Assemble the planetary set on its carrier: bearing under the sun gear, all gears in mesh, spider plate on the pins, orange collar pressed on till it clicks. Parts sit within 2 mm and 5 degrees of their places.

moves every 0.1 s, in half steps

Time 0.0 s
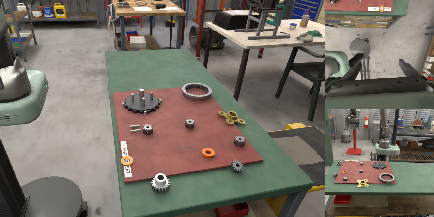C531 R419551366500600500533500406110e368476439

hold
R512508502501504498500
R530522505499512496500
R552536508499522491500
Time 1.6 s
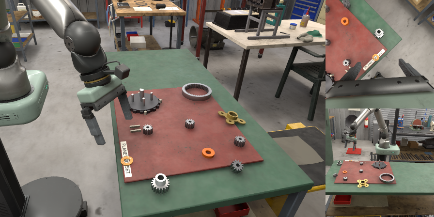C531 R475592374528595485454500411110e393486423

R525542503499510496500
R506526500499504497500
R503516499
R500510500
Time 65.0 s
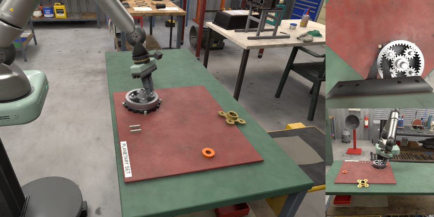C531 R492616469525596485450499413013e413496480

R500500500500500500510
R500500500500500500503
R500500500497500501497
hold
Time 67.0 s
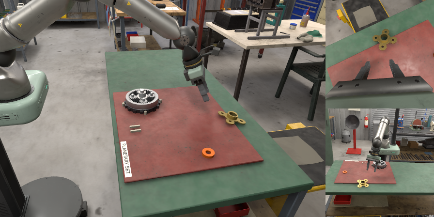C531 R549605447545589492487498401056e438516458

R602504458496480488500
R596506464496480488500
R584510469497482490500
R555520477
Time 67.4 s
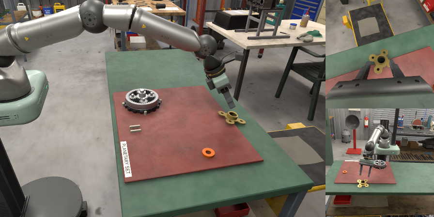C531 R568607439551586496500496400056e448537448

R527526489499496497500
R511520498499496497500
R505514498
R502508501
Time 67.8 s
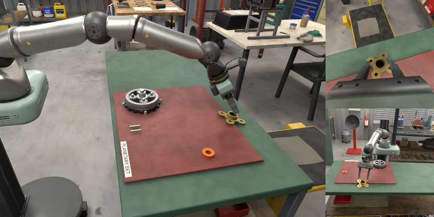C531 R570611438552585497502495400056e451545447

R500506500
hold
hold
hold
hold
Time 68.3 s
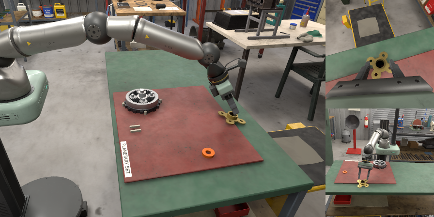C531 R570612438552585497502495400056e451546447

R502516501
R503530499502500501500
R504532499
R503520499
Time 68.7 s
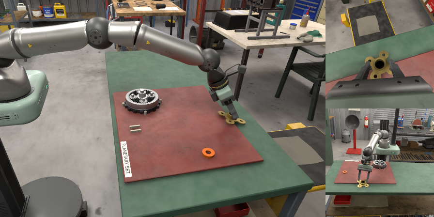C531 R571617438552586497502496400056e452549446

R502514501
R502508501
hold
R500502500
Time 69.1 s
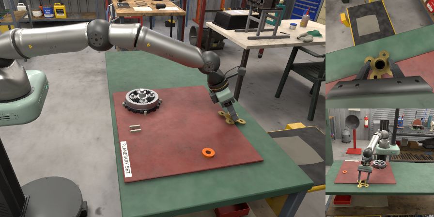C531 R571619438552586497502496400056e452551446

R500502500500500500460
R500502500500500500460
R500500500500500500460
R500500500500500500490
R500500500500500500490
R500500500500500500490
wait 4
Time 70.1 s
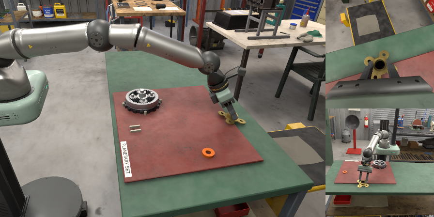C531 R571619438552586497502496400039e452551446

R495478502
R486458503501498498500
R465452509501494496500
R440464512503488497500
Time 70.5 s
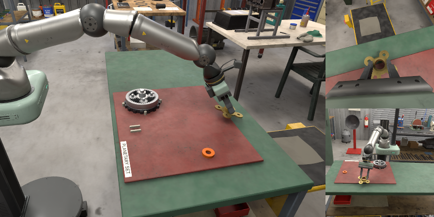C531 R566612440553585500505497400039e449539446

R423470519503484497500
R412476521503480497500
R404482525504478495500
R399484525504478495500
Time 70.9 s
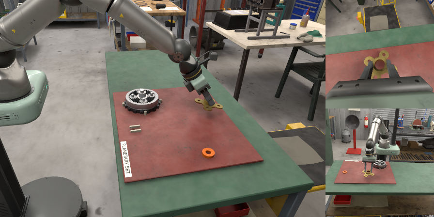C531 R546607444556582510520498402039e436516439

R399484525503478497500
R400484523503478497500
R400484523504478495500
R400484523506476496500
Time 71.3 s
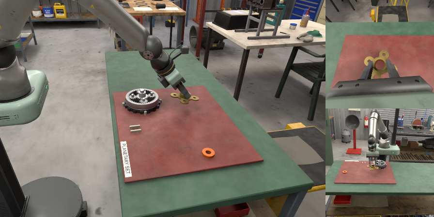C531 R523603449556580521536499407039e421502428

R402484524506476496500
R403482522504478495500
R402482524504478495500
R402484524506478496500
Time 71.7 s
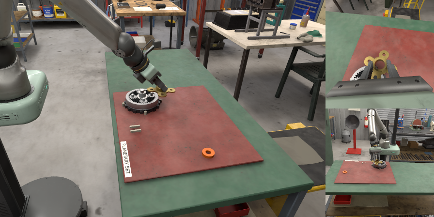C531 R501600454555577533551500414039e405496415

R408488520506478496500
R419494519504480495500
R444506514504486495500
R472518507
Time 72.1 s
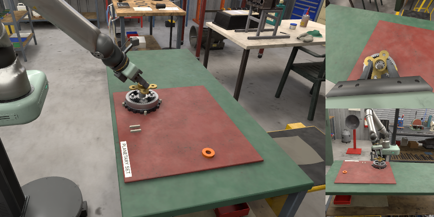C531 R485600458553574541561500421039e394496404

R490520503502498501500
R497514501
R500508500
hold
